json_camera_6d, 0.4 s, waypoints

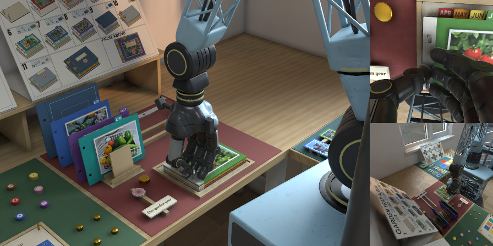R 12 103 1214, 0 87 50, 71 -36 61, 0, tips 0 -11 176, 30 6 178, 0 8 179, -30 6 178. Camera 747, 0 -86 -50
{"arm": {"position": [0.012, 0.103, 1.214], "rotation": [-0.709, -0.351, 0.612, 0.705, -0.358, 0.612], "gripper": 0.000, "thumb": [0.000, -0.011, 0.176], "index": [0.030, 0.006, 0.178], "middle": [0.000, 0.008, 0.179], "ring": [-0.030, 0.006, 0.178]}}

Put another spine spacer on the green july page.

{"arm": {"position": [0.012, 0.101, 1.212], "rotation": [-0.709, -0.351, 0.611, 0.705, -0.358, 0.612], "gripper": 0.025, "thumb": [0.000, -0.038, 0.180], "index": [0.030, 0.036, 0.183], "middle": [0.000, 0.037, 0.183], "ring": [-0.030, 0.034, 0.183]}}
